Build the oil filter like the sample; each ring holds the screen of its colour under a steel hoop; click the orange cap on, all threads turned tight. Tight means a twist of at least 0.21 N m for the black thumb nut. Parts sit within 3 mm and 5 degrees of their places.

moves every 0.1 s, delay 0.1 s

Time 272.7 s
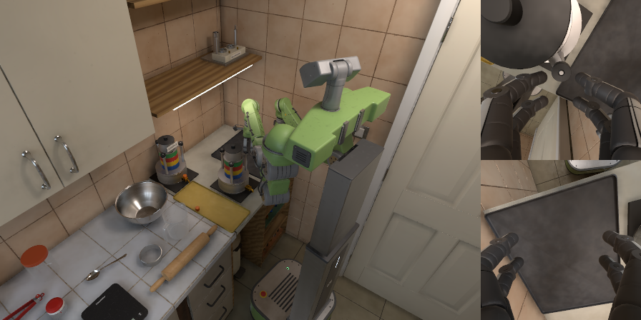C539 R556756604500600500424500435106t519439646i518561646m482561647r482439647e592719541 L511739571500600501514499599034t518525646i518475646m482475647r482525646e525696497

L519498486500481500500
L521510478501469500500
L520518473501459500500
L514523469500454500500
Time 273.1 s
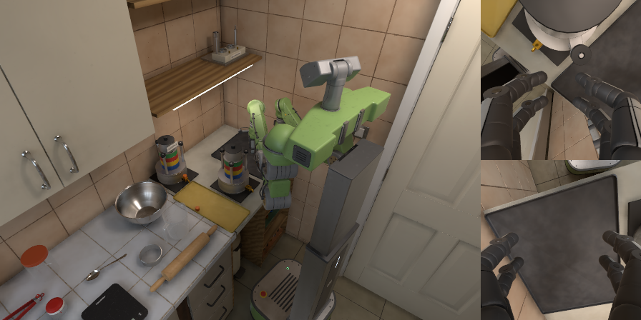C539 R556756605500600500424500435106t519439646i518561646m482561647r482439647e592719541 L518740565499600502480498598034t518525646i518475646m482475647r482525646e527699492

L508525469500453500500
L502526470500453499500
L498525470501453499500
L493525470501453500500
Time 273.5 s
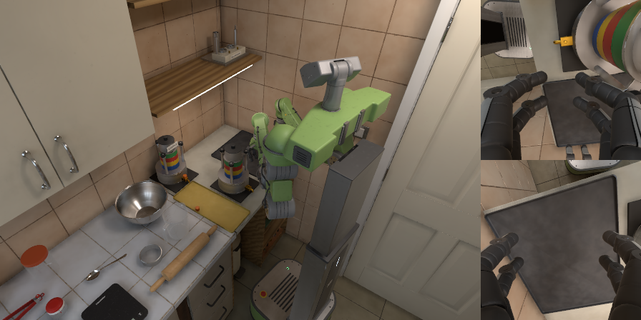C539 R556756604500600500424500435106t519439646i518561646m482561647r482439647e592719541 L521751551498600502417497556034t518525646i518475646m482475647r482525646e530716478

L490524470500453499500
L487524470500453499500e500518473
Re500499500 L483523471500453499500e501511473
L479523472500453499500
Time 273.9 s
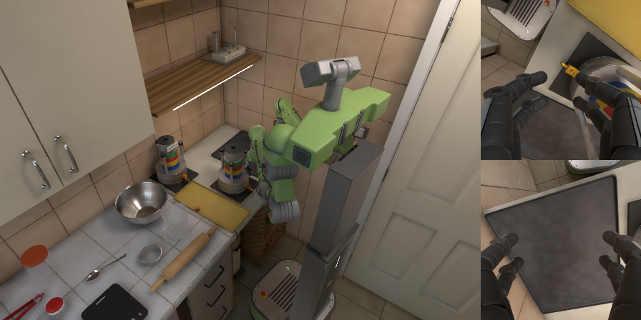C539 R556756604500600500424500435106t519439646i518561646m482561647r482439647e592719541 L515762539498600502400498492034t518525646i518475646m482475647r482525646e530725467

L476522473500453500500e501511478
L473522474500453500500
L470521475501453499500
L466520477501453499500
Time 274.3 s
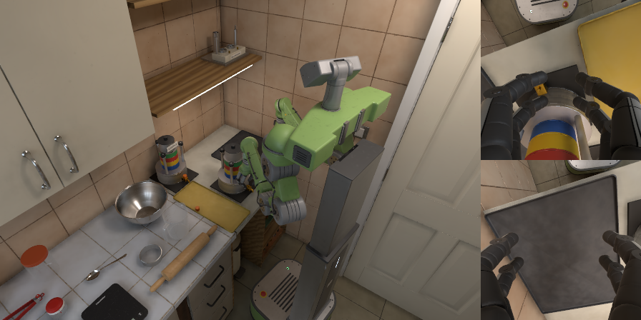C539 R556756604500600500424500435106t519439646i518561646m482561647r482439647e592719541 L504771529499600502428500430034t518525646i518475646m482475647r482525646e531731459

L463519478500453500500
L459519479500453500500
L455518481500453500500
L451516484500453500500e487508510
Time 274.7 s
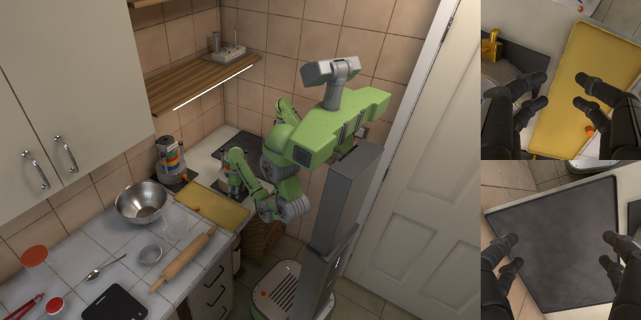C539 R556756604500600500424500435106t519439646i518561646m482561647r482439647e592719541 L486779520499600501489501401034t518525646i518475646m482475647r482525646e529738458

L448515487500455500500
L446513490500457500500
L446512493500461500500
L445510498499465500500
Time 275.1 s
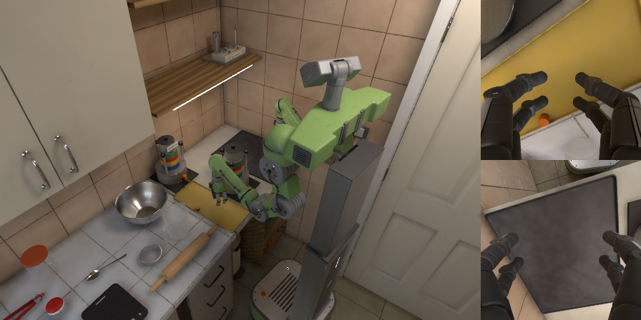C539 R556756604500600500424500435106t519439646i518561646m482561647r482439647e592719541 L467785516500600501543501410034t518525646i518475646m482475647r482525646e523740463

L447508501499470500500
L456505503500479501500
L468504504500488501500
L481503504500494501500
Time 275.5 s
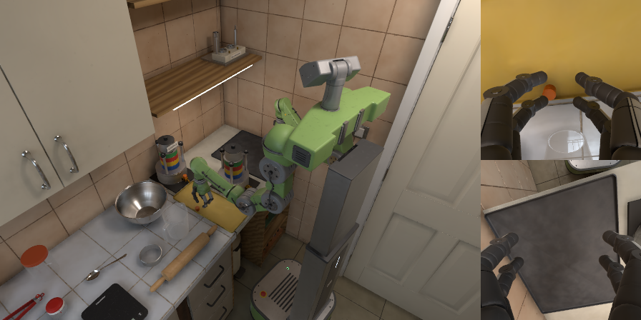C539 R556756604500600500424501435106t519439646i518561646m482561647r482439647e592719541 L445789517501600499575499434034t518525646i518475646m482475647r482525646e506739472

L492502503
L498501501500499501500
L500499500
hold
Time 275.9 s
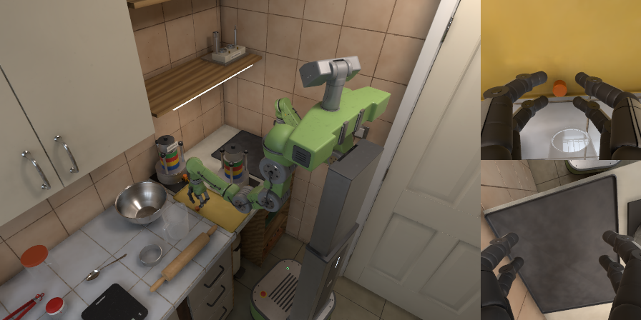C539 R556756604500600500424501435106t519439646i518561646m482561647r482439647e592719541 L443789518500600499577499436034t518525646i518475646m482475647r482525646e504739474

hold
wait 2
L502499500
hold
hold
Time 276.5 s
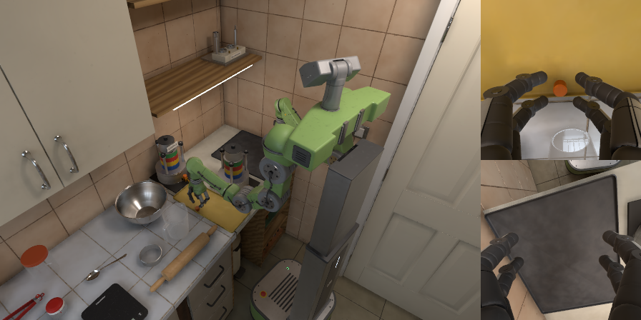C539 R556756604500600500424501435106t519439646i518561646m482561647r482439647e592719541 L443789518500600499577499436034t518525646i518475646m482475647r482525646e504739473

hold
L500506500501500500500
L500513500
L501518499
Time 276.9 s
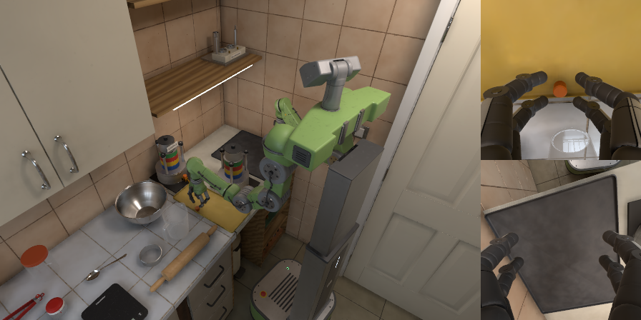C539 R556756604500600500424501435106t519439646i518561646m482561647r482439647e592719541 L443791518500600500577500436034t518525646i518475646m482475647r482525646e504740473

L501518499t500498500i500502500m500503500r500498500
L501514499t500496500i500504500m500505500r500495500
L500507500t500496500
L501502500t500496500i500504500m500505500r500495500
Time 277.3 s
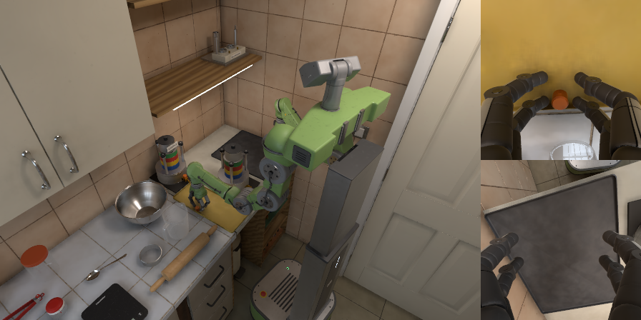C539 R556756604500600500424501435106t519439646i518561646m482561647r482439647e592719541 L443798518501600500577499436029t518522646i518477646m482478647r482522646e505741473

L501500499t500496500i500504500m500505500r500495500
Lt500496500i500504500
Lt500498500i500503500m500504499r500496499
Lt500491496i500514494m500516493r500484493
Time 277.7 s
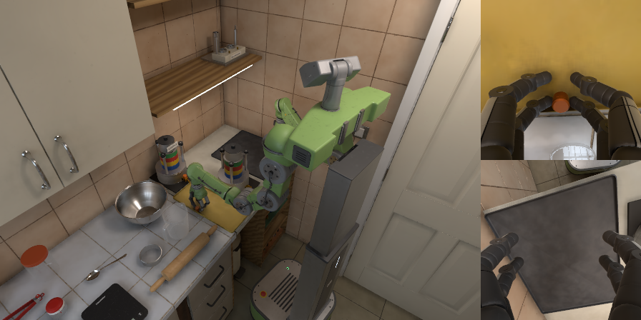C539 R556756604500600500424501435106t519439646i518561646m482561647r482439647e592719541 L443798518500600500577500436021t518518646i518481646m482482647r482519647e505741473

Lt500484492i500524488m500527487r500473487
Lt500485493i500523489m500527487r500473487
Lt500493497i500511495m500525488r500476489
Lt500501500i500499501m500516493r500485494
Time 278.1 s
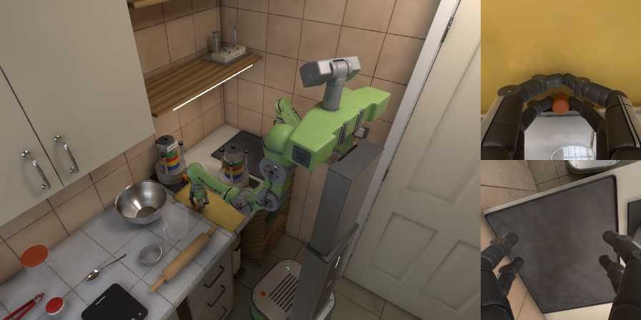C539 R556756604500600500424501435106t519439646i518561646m482561647r482439647e592719541 L443798518500600500577500436000t518508642i518497640m482483646r482516645e505741473

Lt500508503i500489505m500506498r500495499
Lt500510503i500487505m500503499r500498499
Lt500505502i500492503m500507498r500494498
L500494500t500495498i500507497m500516494r500485494
